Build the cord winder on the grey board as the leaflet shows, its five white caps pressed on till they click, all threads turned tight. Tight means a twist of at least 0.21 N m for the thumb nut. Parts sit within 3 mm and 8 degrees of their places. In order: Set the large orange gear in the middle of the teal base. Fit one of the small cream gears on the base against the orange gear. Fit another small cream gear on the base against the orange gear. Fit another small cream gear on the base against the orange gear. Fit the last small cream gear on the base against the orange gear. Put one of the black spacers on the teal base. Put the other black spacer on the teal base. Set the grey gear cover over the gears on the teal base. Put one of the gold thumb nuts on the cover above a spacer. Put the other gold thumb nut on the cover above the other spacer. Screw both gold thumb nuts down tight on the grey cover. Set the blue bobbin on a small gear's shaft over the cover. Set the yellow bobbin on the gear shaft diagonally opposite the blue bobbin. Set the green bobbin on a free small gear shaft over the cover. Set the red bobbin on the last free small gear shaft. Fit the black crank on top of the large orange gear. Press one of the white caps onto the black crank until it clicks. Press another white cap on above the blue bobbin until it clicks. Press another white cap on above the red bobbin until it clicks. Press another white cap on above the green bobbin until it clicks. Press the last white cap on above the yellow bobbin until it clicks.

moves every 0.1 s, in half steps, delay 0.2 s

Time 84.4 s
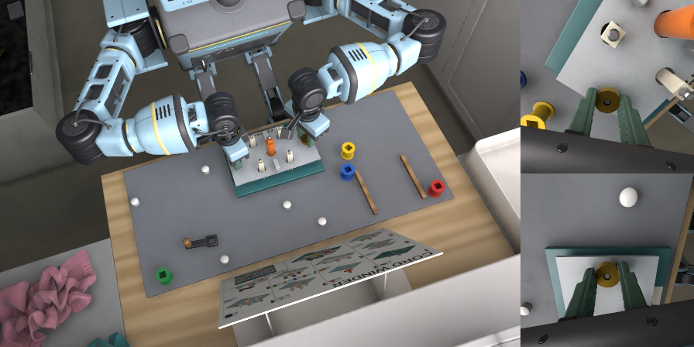C562 R466749396499600499451500587027e390698387 L515749411501600500437501578027e582698446

R500500500501488498510 L500500500500488500510
R500500500501470498500 L500500500500470500500
R500500500500436500500e497498500 L500500500500436500500
R500500500498404499500 L500500500500404500500e503490502
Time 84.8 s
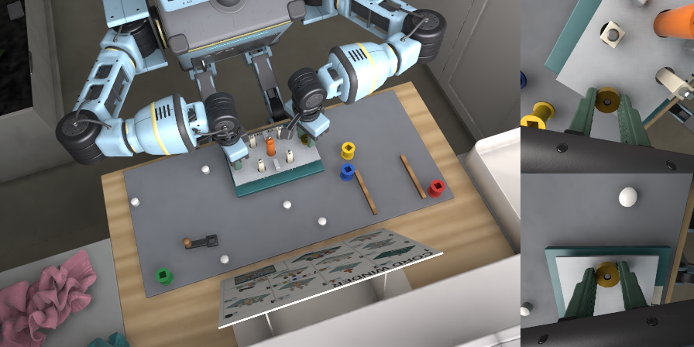C562 R466749396500600499446500584037e390699387 L515749411501600500432501574037e582698446

R502500501498388499500 L500500500500388500500
R500500500499386502500e498510499 L500498500500386500500
R501498498499386502500 L500498500500386500500
R500500500500386500500e500504500 L500500500500386500500e502490504
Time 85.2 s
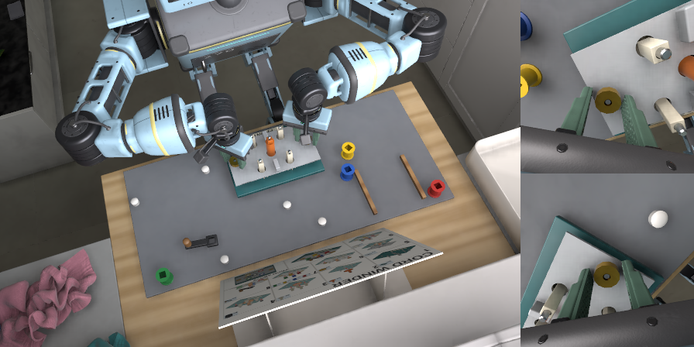C562 R467749396501600499404501529037e390700387 L515749411501600500401501512037e582696446

R500502500500386500500 L500502500500386500500
R500500500497388500500 L500500500500388500500e500486503
R500500500497386500500 L500500500500386500500
R500500500498386499500 L500500500500386500500
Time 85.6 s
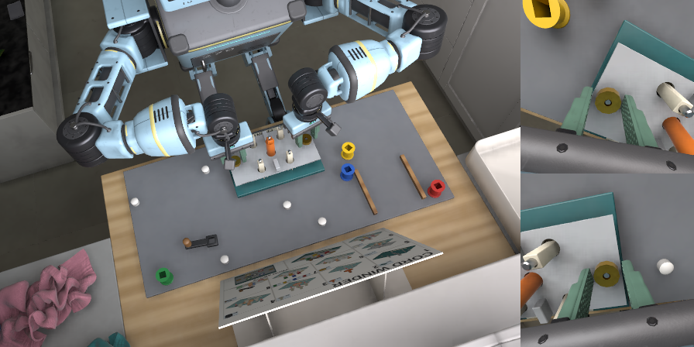C562 R467749396501600500415501447037e390701387 L515749411500600500426501433037e582694446

R500500500500386500500e500504500 L500500500500386500500e502490501
R500500500499386502500 L500500500500386500500
R500500500497386500500 L500500500500386500500
R500500500497386500500e503504500 L500500500500386500500e502486501
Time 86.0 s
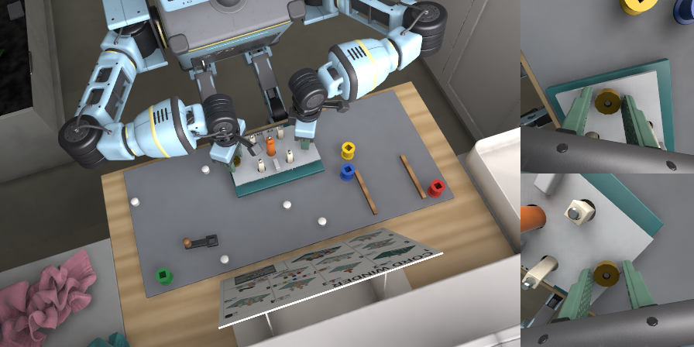C562 R467749396500600501485501401037e390703387 L515749410500600500502500400037e582692447

R500500500497386500500 L500500500500386500500
R499500502500386500500 L500498500500386500500
R499500502500388500500e500504500 L500500500500388500500e498484503
R500500500498388499500 L500500500500388500500
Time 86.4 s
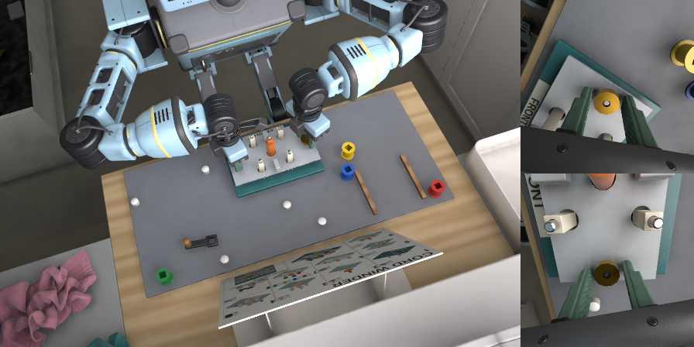C562 R467749396500600500565500424037e390705387 L514749411500600500577500436037e582690447

R500500500497386500500 L500500500500386500500
R500500500497384500500e503502500 L500500500500384500500e496484502
R500500500499386502500 L500500500501386498500
R500500500499386502500 L500498500500386500500
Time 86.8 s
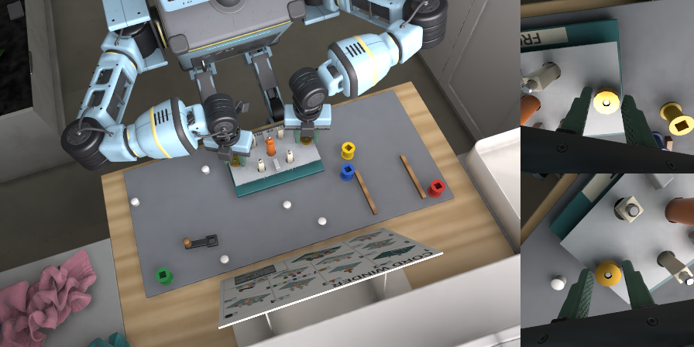C562 R467749396500600500600500499037e391705387 L514749411500600500599501516037e582686448

R500500500500386500500 L501500498500386500500e496484502
R500500500498386499500 L501500498500386500500
R498500499498390499463 L500500500500390500463
R500502500500424500500e500500500 L500500500500424500500e496486502
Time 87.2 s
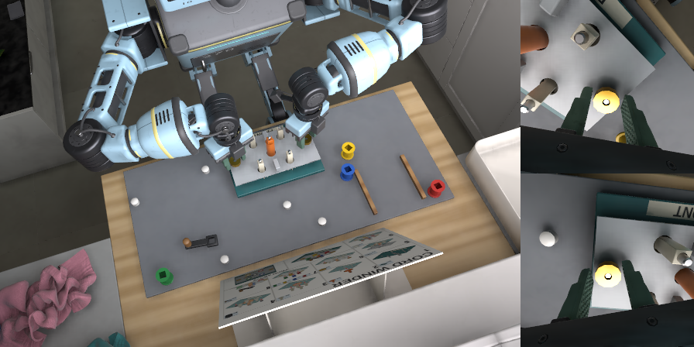C562 R467749396499600500566500575037e391706387 L515749410500600500552500585037e581683448

R501500498500468500500 L500500500500468500500
hold
R498500499500504500500 L500500500500504500500
R498500499500542500500 L500500500500540500500
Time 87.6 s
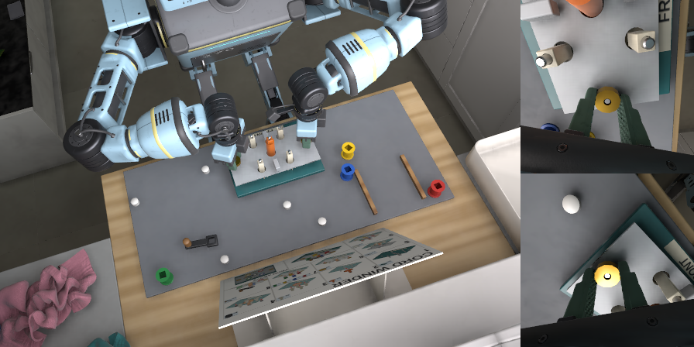C562 R467749396500600500526500597027e391706387 L515749410500600499510500600027e580681448

R498500499500586500500 L500500500500586500500
R498500499502610501500e500494500 L499500502500610500500
R498500499502616501500 L500500503500614500500
R498500499502616501500 L500500503500614500500e503510500
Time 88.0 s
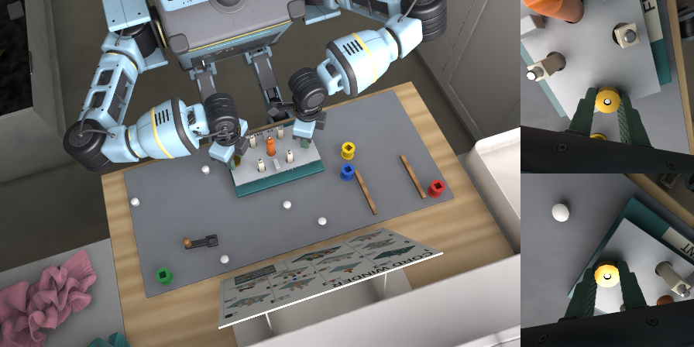C562 R467749396500600500562500578027e391706387 L515749410500600499549500587027e581684448

R498500499503616500500e497494500 L500500503500614500500
R498500499501616498500 L500500503500614500500
R498500499500618500500 L500500503500616500500
R498500499502618501500e497492500 L502500504500614500500
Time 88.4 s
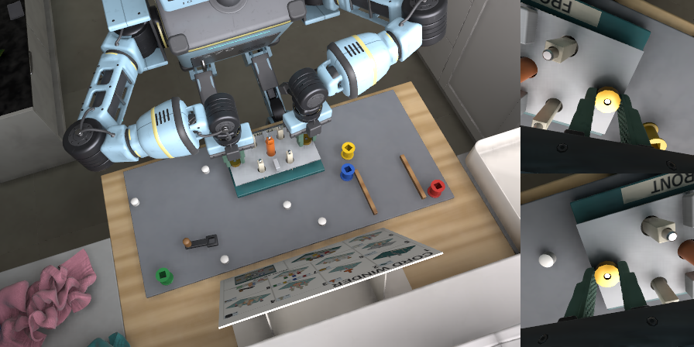C562 R467749396500600500600500505027e391705387 L514749410500600500598500520027e582687447

R498500499503616500500 L502500504500614500500
R498500499503616500500 L502500504500614500500e501510498
R497500498502616501500 L503500502500614500500
R498500499502616501500e497492500 L503500502500614500500
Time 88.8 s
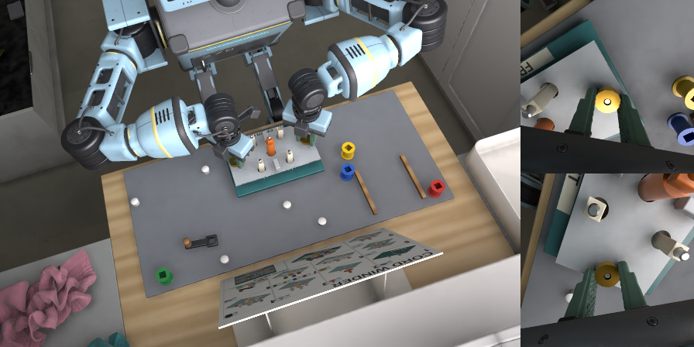C562 R467749396500600501569500428027e390704387 L514749410500600500579500439027e582690447

R498500499503618500500 L503500502500616500500
R498500499503616500500 L503500502500614500500e503510500
R497500500503616500500e499492502 L503500502500614500500
R497500500503616500500 L504500501500614500500
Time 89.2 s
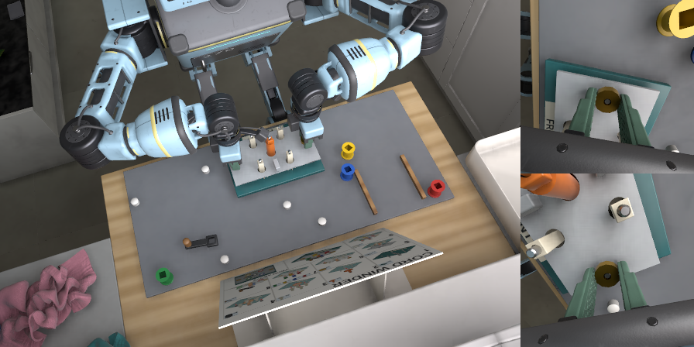C562 R467749396501600500490500400027e390703387 L514750410500600500506500400027e582693446

R498500499503618500500e496488502 L504500501500614500500
R498500499503616500500 L504500501500612500500
R497500500504616498500 L503500500499614502500
R497500500504616498500e494492501 L503500500499614502500e502506504
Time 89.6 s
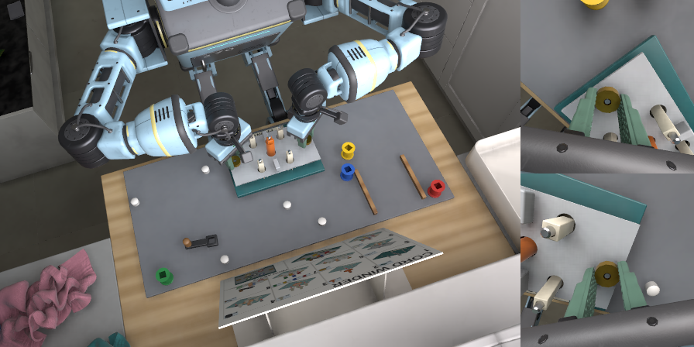C562 R467750396500600499419499442027e390701387 L514750411500600501429500430027e582695446

R498500499504616498500 L503500500499614502500
R498500499501616498500 L503500500499614502500
R498500499501616498500e499490502 L501500498499614502500
R498500499501616498500 L501500498499614502500
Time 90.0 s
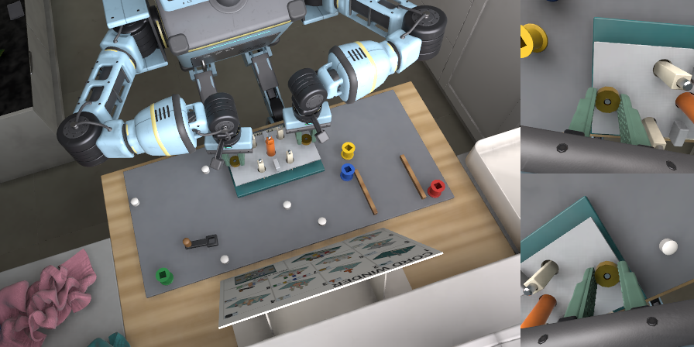C562 R467750396500600499403500523027e390700387 L514750411500600501400500508027e582697446

R500500500501594498500 L500500500499592502500
R500500500501560498500 L500500500500558500500e500498500
R500500500501528498500 L500500500500528500500
R500500500501510498500
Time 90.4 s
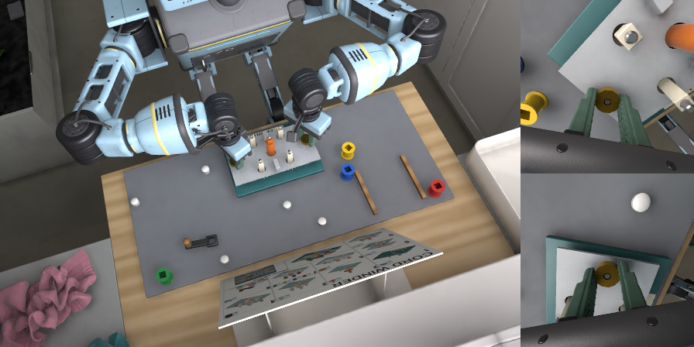C562 R467750396499600499443500582027e390699387 L515750411500600500431500573027e583698446

hold
hold
R498500499500490500510 L500500500500488500510
R500500500500472500500 L500500500500470500500
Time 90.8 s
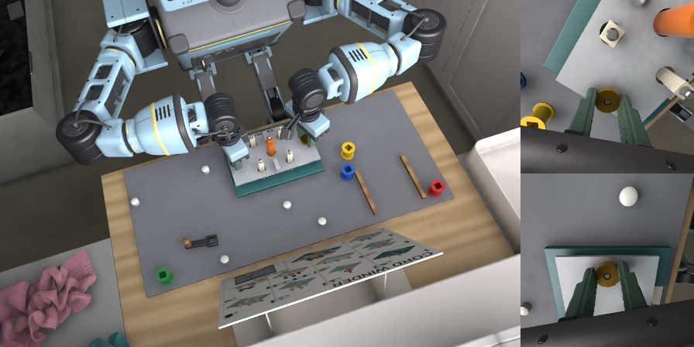C562 R467750396500600499450500587027e390699387 L515750411501600500437500578027e583698446

R500500500500436500500e497498500 L500500500500436500500
R500500500500404500500 L500500500500404500500
R500500500498390499500 L500500500500390500500
R500500500498386499500 L500500500500386500500e497486500
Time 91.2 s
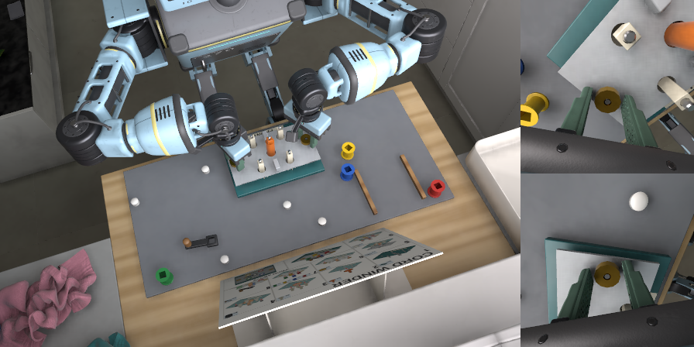C562 R467750396500600499418500557037e390699387 L515750411500600500410500543037e583698446

R500500500499386502500 L500498500500386500500
R500500500499386502500 L500498500500386500500
R500500500500386500500e500504500 L500500500500386500500
R500500500498386499500 L500500500500386500500e497488500
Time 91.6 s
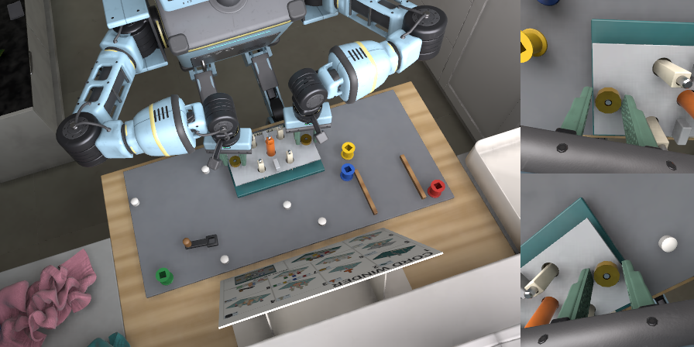C562 R467750396500600500401500485037e390702387 L515749411500600500405500470037e583696446

R500500500497386500500 L500500500500386500500
R500500500497386500500 L500500500500386500500
R500500500499386502500e503504500 L500500500500386500500e500486500
R500500500499386502500 L500500500500386500500
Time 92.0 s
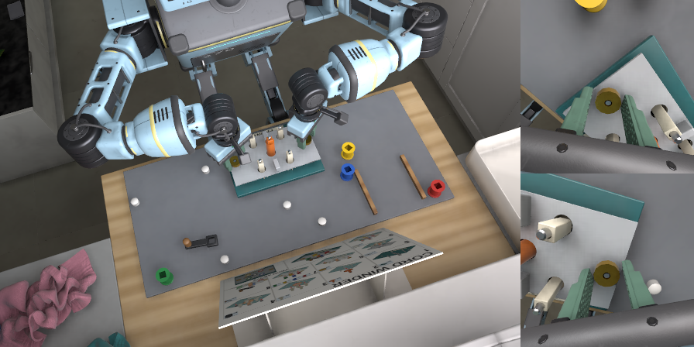C562 R467750396501600500446500416037e390703387 L515750411500600500460500408037e583694446

R500500500500386500500 L500500500500386500500
R500500500500386500500e500504500 L500500500500386500500e499488502
R500500500497388500500 L500500500500388500500
R500500500497384500500 L500500500500386500500e500486503
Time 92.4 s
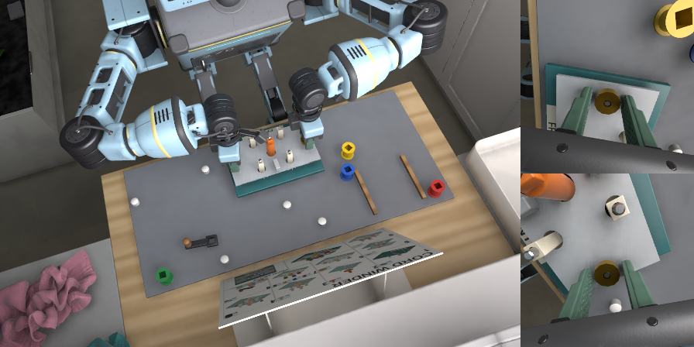C562 R467750396500600501528501404037e390704387 L515750411500600500543500410037e582691447

R499502502500386500500 L500500500500386500500
R500500500500386500500 L500500500500386500500e496482502
R500500500498388499500e500502500 L500500500500388500500
R500500500497388500500 L500498500500386500500
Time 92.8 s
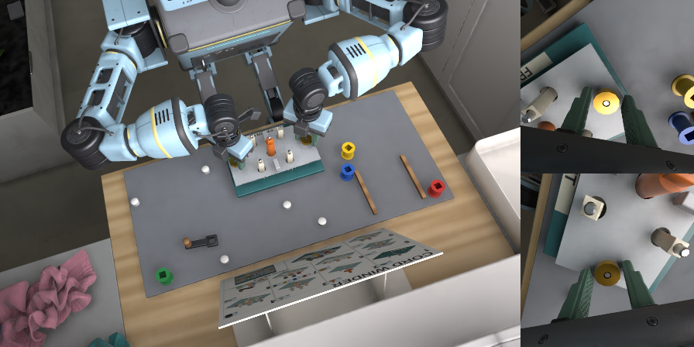C562 R467750396500600501591501459037e391705387 L515750411500600500597500474037e582688447

R500500500497386500500 L500498500500386500500
R500500500500384500500 L500502500500386500500
R500500500500386500500e500500500 L501500498500386500500e494484501
R500500500498388499500 L500500500500386500500
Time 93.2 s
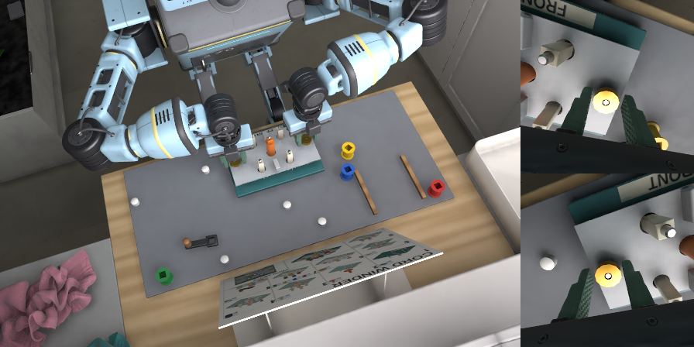C562 R467750396499600500591501542037e391706387 L515749411500600499583500556037e581685448

R500500500498390499463 L500498500500388500463
R500500500498422499500 L500500500502424501500
R498500499499466502500 L501500498500468500500
hold
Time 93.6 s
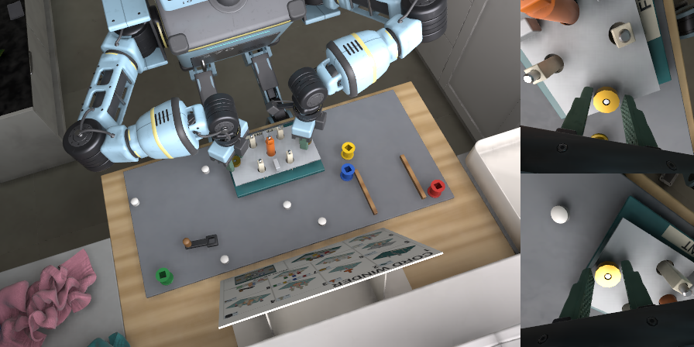C562 R467750396500600500532500595029e391707387 L514750410500600499516501599029e581683448

R498500499500506500500 L502500501500504500500e499494502
R498500499500542500500 L502500501500540500500e499496502
R498500499500584500500e500492500 L502500501500584500500
R498500499502604501500 L502500501500606500500
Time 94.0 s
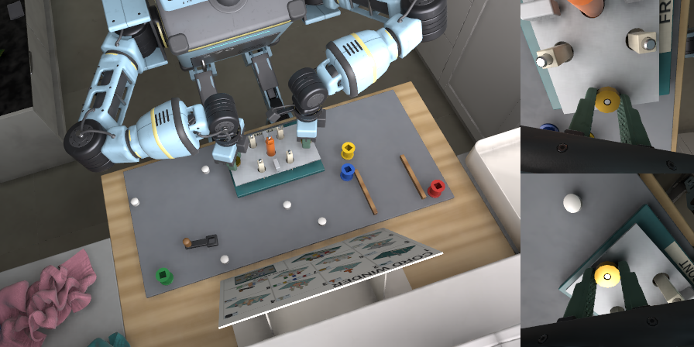C562 R467750396500600500530500595028e391707387 L514750410500600500514500599027e580682448

R498500499502610501500 L502500501500610500500
R498500499500614500500e497494500 L502500501500612500500
R498500499500614500500 L500500503500612500500
R498500499501614498500 L500500503500614500500
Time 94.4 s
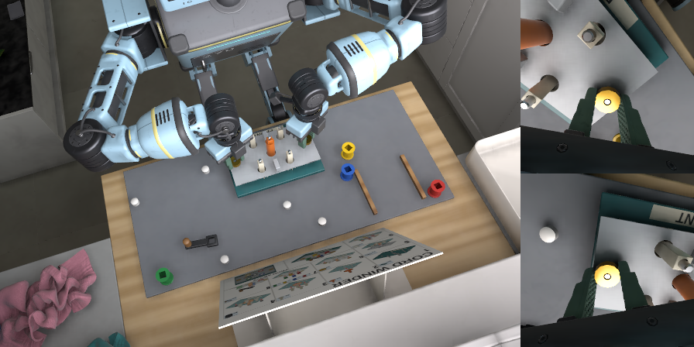C562 R467750396499600500587501549028e391706387 L514750410500600500578500562027e581685447

R498500499501612498500e494494501 L500500503500612500500e506512499
R498500499502614501500 L500500503500614500500
R497500498502614501500 L503500502500614500500
R497500498502612501500e494494501 L503500502500612500500e506512499
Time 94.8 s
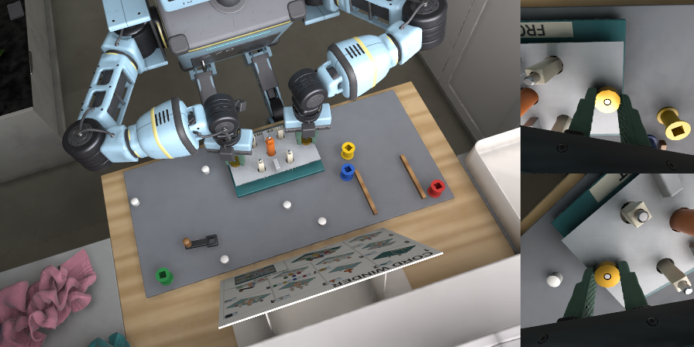C562 R467750396500600501595500468028e391705387 L514750410500600500599500484027e582689447

R498500499502612501500 L503500502500612500500
R500500500500614500500e497490500 L503500502500614500500
R500500500502614501500 L503500502500614500500e504512501
R500500500503612500500 L503500502499612502500
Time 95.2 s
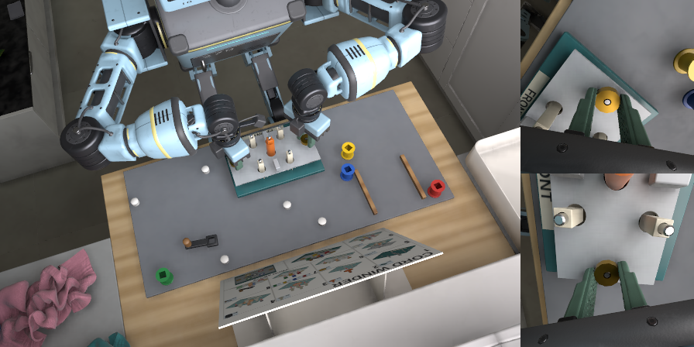C562 R467750396500600500540500408027e390704387 L514750410500600500554500416027e582692446

R500500500503612500500 L503500502500612500500e504510501
R500500500503610500500e497494500 L503500502500612500500
R501500498503610500500 L503500502500614500500
R501500498501610498500 L504500501500614500500
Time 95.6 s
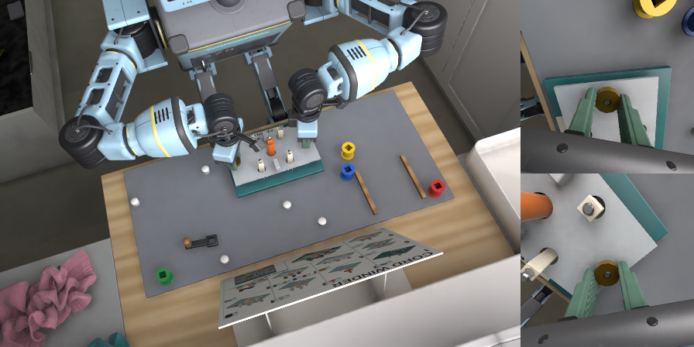C562 R467750396500600500458500409027e390703387 L514750410500600500475500403027e582694446

R500500497501612498500e499494502 L503500500500612500500
R500500497501610498500 L503500500500610500500
R500500497501610498500 L503500500500612500500e500504500
R500500497501610498500 L503502500500612500500
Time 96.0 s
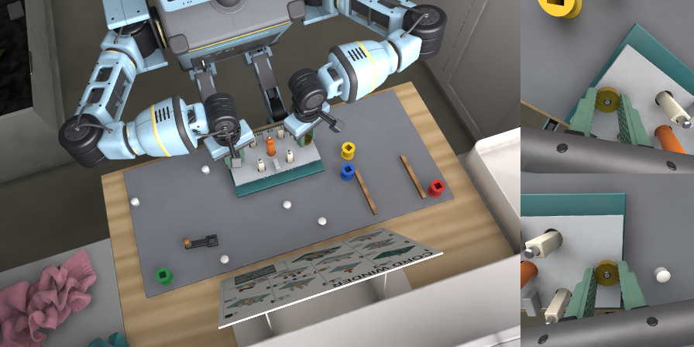C562 R467750396500600500402500479027e390701387 L514750411500600500407500463027e582696446

R500500497501612498500e494492501 L503502500500612500500
R498500496501610498500 L502502501499612502500
R497500498500608500500 L500502500499612502500e500504500
R497500498500584500500 L500502500500586500500
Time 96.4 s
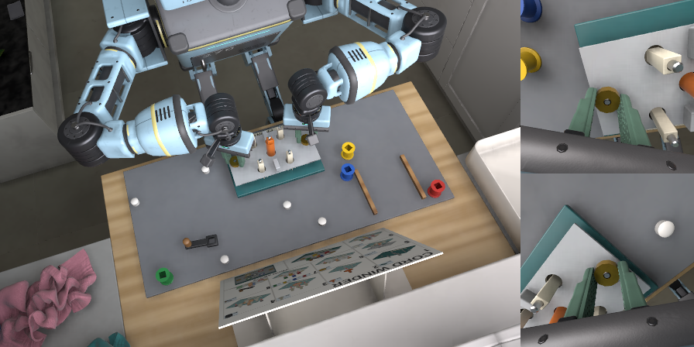C562 R467750396500600500413500550027e390700387 L514750411500600500406500533027e583698446

R497500498500550500500 L500500500500550500500
R497500498500524500500 L500500500500524500500
hold
hold
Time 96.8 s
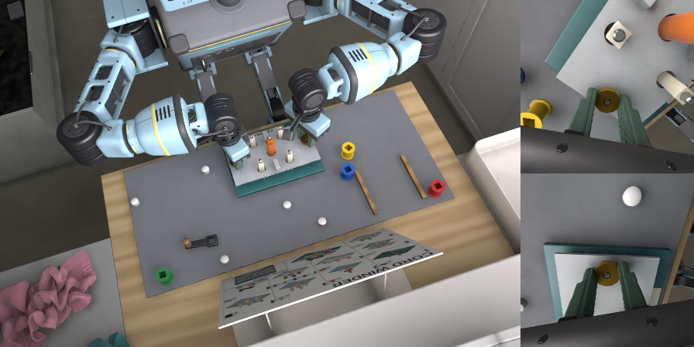C562 R467750396500600499450500587027e390699387 L515750411500600500436500577027e583698446

R500500500
hold
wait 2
R498500499500498500510 L500500500500498500510
R498500499500488500500 L500500500500488500500
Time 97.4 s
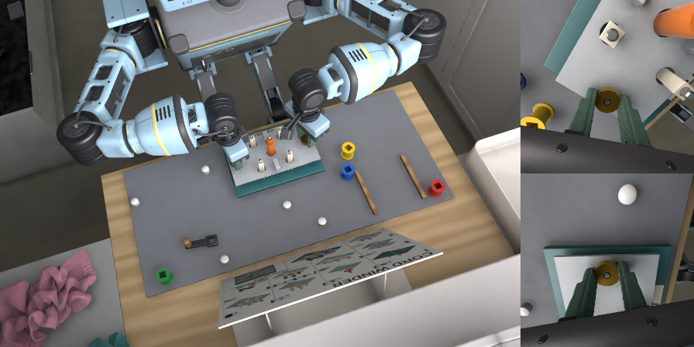C562 R467750396500600499451501587027e390700387 L515750411500600500437500578027e583698446

R498500499500470500500 L500500500500472500500
R500500500500436500500 L500500500500436500500
R500500500499404502500 L500500500500402500500e502494501
R500500500497388500500e500504500 L500500500500388500500
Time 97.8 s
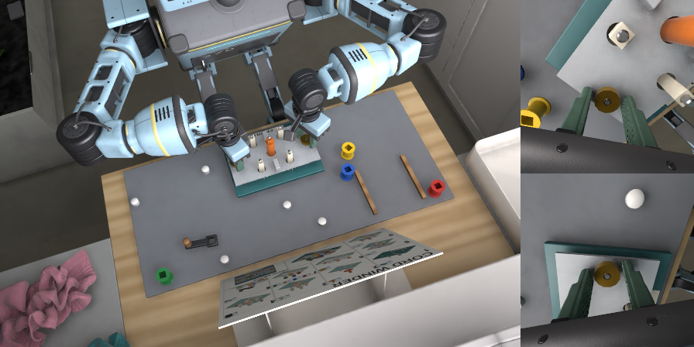C562 R467750396500600500424500566037e390700387 L515750411500600500414500551037e583698446

R500500500498384499500 L500500500500384500500
R500500500500384500500 L500500500500386500500
R500502500499384502500e501504498 L500502500500386500500e499494502
R502500501497384500500 L501500498500384500500
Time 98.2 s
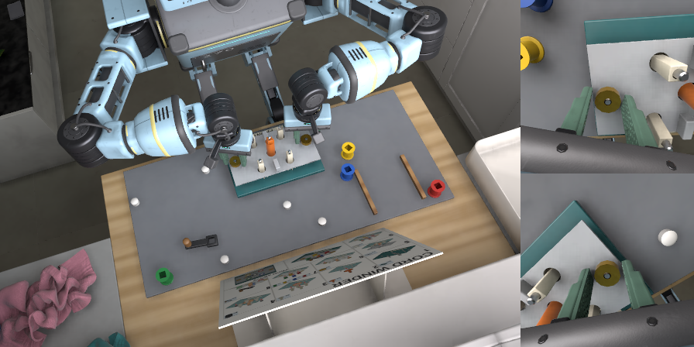C562 R467750396500600500401500485037e390702387 L515750411500600500405500469037e583696446

R500500503497386500500 L500500500500384500500e499484502
R500500500500384500500 L500500500502384501500
R500500500500384500500 L500498500500386500500
R500500500497386500500e500502500 L500500500500386500500
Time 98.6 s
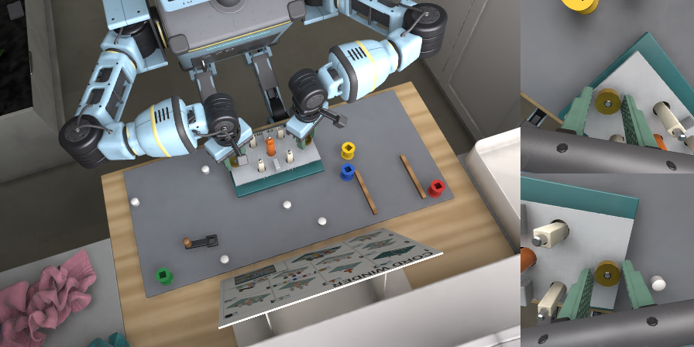C562 R467750396501600500439501421037e390703387 L515750411500600500453500412037e583694446

R500500500497384500500 L500500500500384500500
R500500500499384502500 L500500500500384500500e500486503
R500500500499392502463 L500500500500392500463
R500500500500432500500 L500500500500432500500
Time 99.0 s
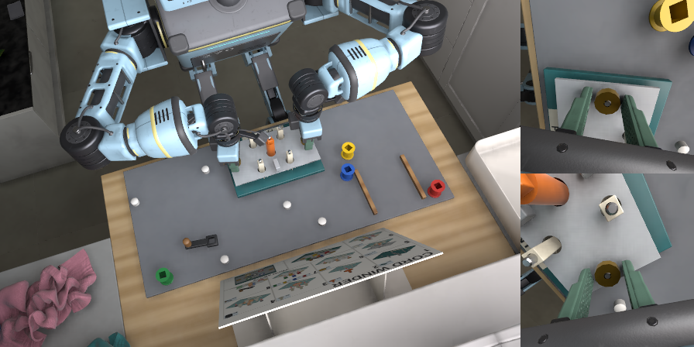C562 R467750396500600500521500402037e390704387 L515750410500600500537500407037e582692447

R500500500500474500500 L500500500500474500500
R499500502500496500500 L500500500500496500500
R499500502500510500500 L500500500500510500500
R500500500500544500500e497494500 L500500500500548500500
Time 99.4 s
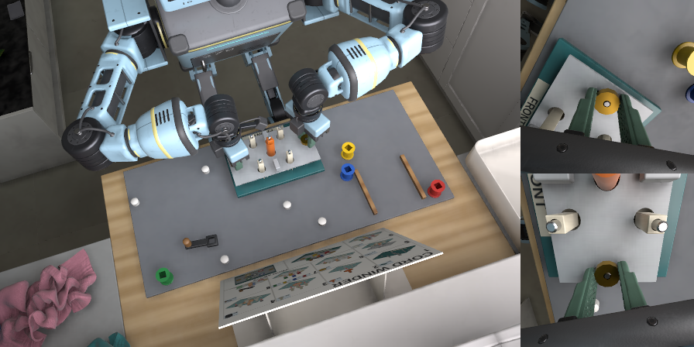C562 R467750396500600501550501413027e391705387 L515750411500600500564500423027e582691447

R500500500500578500500 L500500500500588500500
R500502500501594498500 L500500500500606500500e503508500
R500502500501598498500e494494501 L500500500500610500500
R500502500503598500500 L500500500500610500500
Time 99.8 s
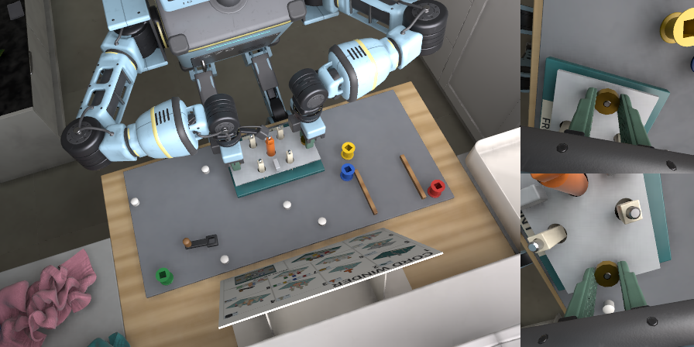C562 R467750396500600500503500400027e390705387 L515750410500600500514500401027e582692447

R500502500503596500500 L499500502500608500500
R500502500503598500500e497494500 L499500502500610500500e500506500
R500502500503596500500 L499500502500608500500
R500500500503582500500 L499500502500588500500
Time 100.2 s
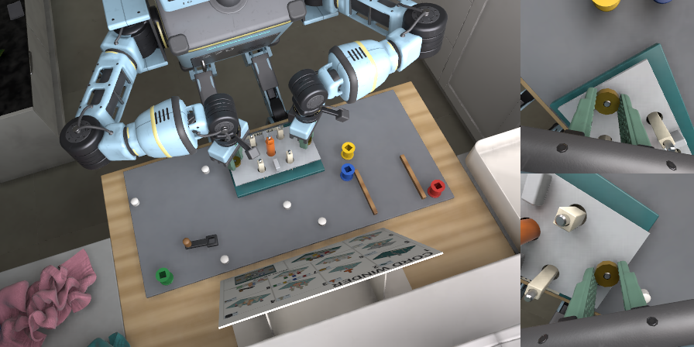C562 R467750396500600499436500424027e390703387 L515750410500600500437500422027e582694446

R500500500503564500500 L500500503500566500500
R500500500501546498500 L500500503500546500500
R500500500501530498500 L500500503500532500500
R500500500501516498500 L500500503500516500500
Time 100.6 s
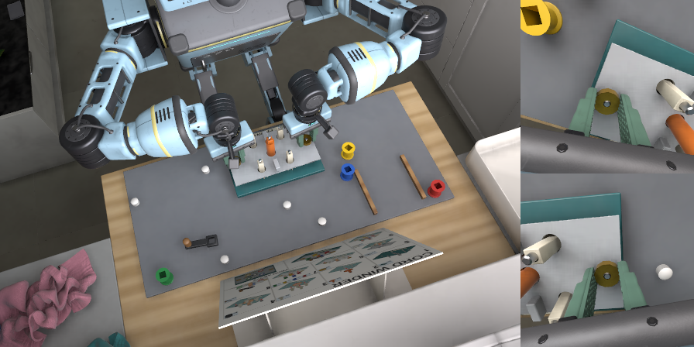C562 R467750396500600499407500464027e390702387 L514750410500600500406500465027e582696446

hold
hold
R500500500501524498500 L500500503500524500500
R500500500501544498500e494492501 L500500503500546500500
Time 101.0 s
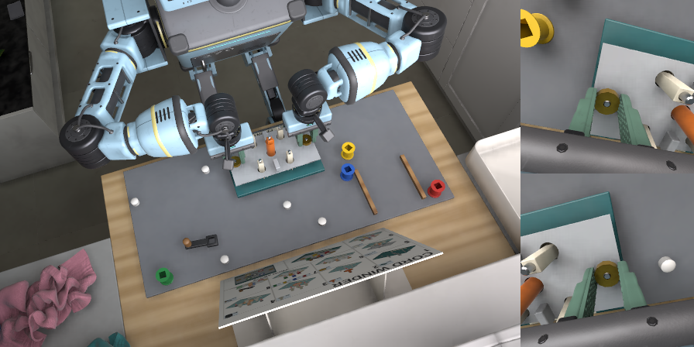C562 R467750396500600499404500471027e391702387 L514750410500600500404500471027e582696446

R500500500501542498500 L500500503500544500500
R500500500501532498500 L500500503500530500500
R500500500501518498500 L500500503500518500500
hold
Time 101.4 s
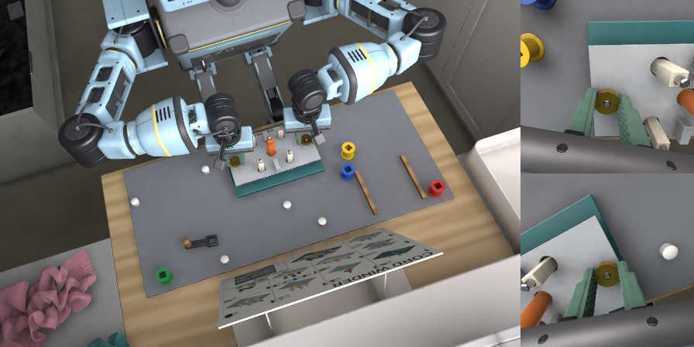C562 R467750396499600499400499499027e391701387 L514750410501600500400501499027e582697446

hold
R500500500501524498500
R500500500501544498500
R500500500501544498500
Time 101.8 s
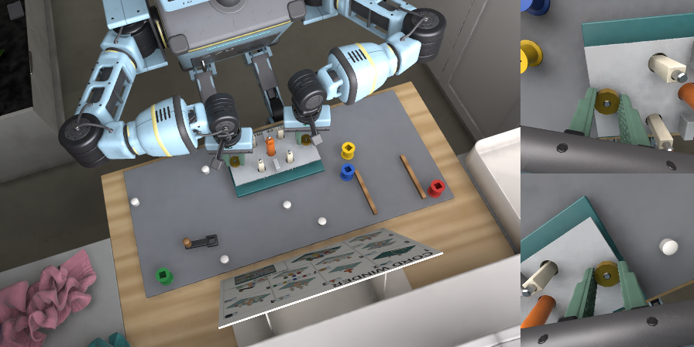C562 R467750396499600499400500509027e391701387 L514750410501600500400501502027e582697446

R500500500501532498500
R500500500501518498500
hold
hold
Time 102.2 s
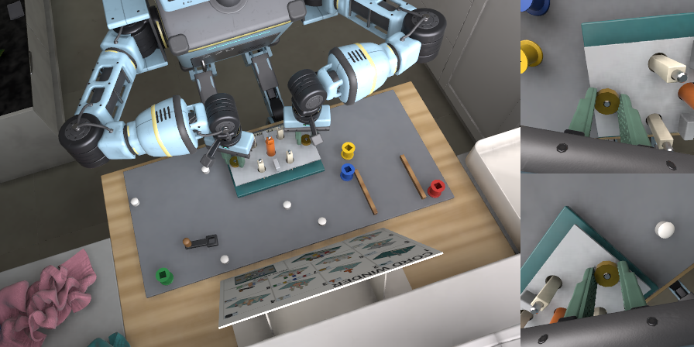C562 R467750396499600499405500532027e391701387 L514750410501600500400501503027e582697446

R500500500500522497500
R500500500500544497500e499494502
R500500500501544498500
R500500500501532498500
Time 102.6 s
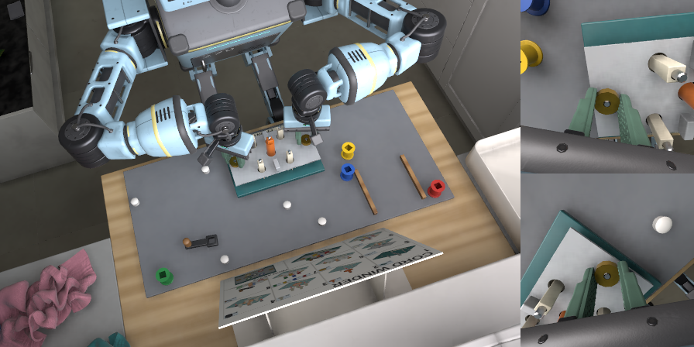C562 R467750396499600499412500547027e390701387 L514750410500600500400500503027e582697446

R500500500500518497500
hold
hold
R500500500500510500500
